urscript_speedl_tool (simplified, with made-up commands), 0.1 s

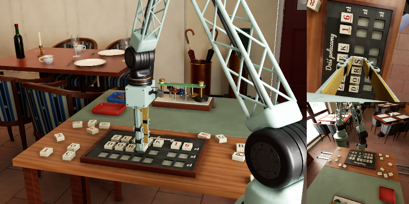R -58 634 1350, 0 100 0, -30 0 -96, 43. Base. Camera 690, -1 33 94, 100 2 0

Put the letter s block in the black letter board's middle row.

speedl(in_tool([0.010, -0.003, 0.020, 0.00, 0.00, 0.00]), a=5)
rq_move(206)
set_base([0.000, 0.000, 0.00])
